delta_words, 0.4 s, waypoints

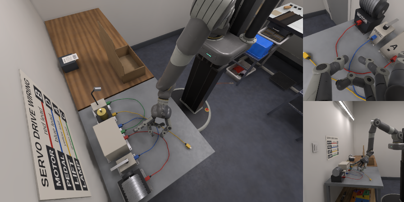R 44 781 281, -14 70 -70, -99 -8 12, 27, tips 0 -26 176, 30 125 157, 0 24 178, -30 -25 119. Camera 1669, 1 84 54, 100 -1 0

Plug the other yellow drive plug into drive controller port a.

R right 65 down 1 near 16 ccw 25 tipright 2 close 1t500500500i500502497m500500500r500500500
